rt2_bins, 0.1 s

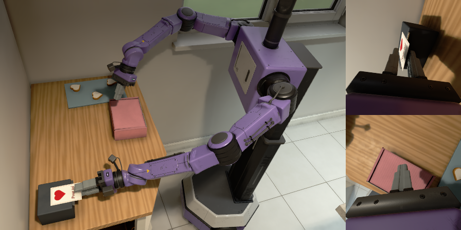R 666 -1 165, 31 34 -89, 74 -67 0, 0. L 781 412 79, 97 20 -13, -13 -3 -99, 24. Base. Camera 600 957 971, -14 -72 -68, -99 10 11

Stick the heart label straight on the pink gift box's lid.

0 128 128 128 128 128 128 249 128 128 128 128 128 128 189 128 128 128
